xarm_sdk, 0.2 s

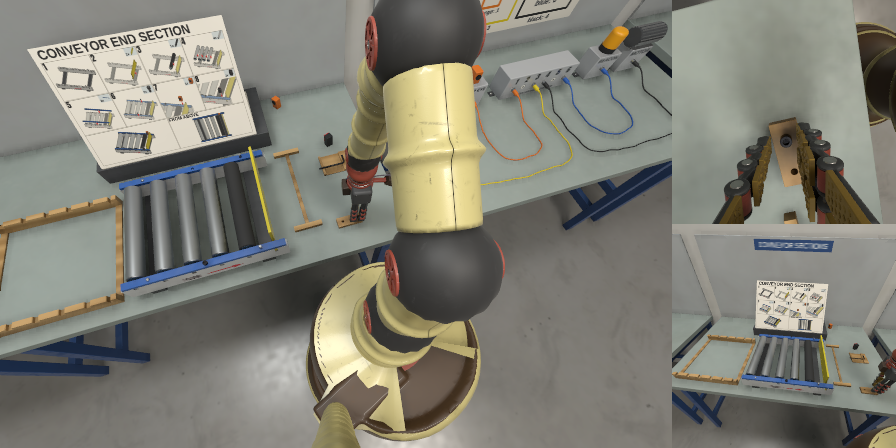R 346 -189 49, 0 0 -100, -85 53 0, 26. Base. Camera 24 150 905, 34 -28 -90, -62 -78 0
arm.set_servo_cartesian([345.8, -189.5, 48.6, 180.0, -0.1, -122.1])
arm.set_gripper_position(167)
base.move(0.0, 0.0, 0.0)

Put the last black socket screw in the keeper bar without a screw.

arm.set_servo_cartesian([344.8, -189.6, 37.0, 180.0, -0.1, -122.1])
base.move(0.0, -0.2, 0.0)
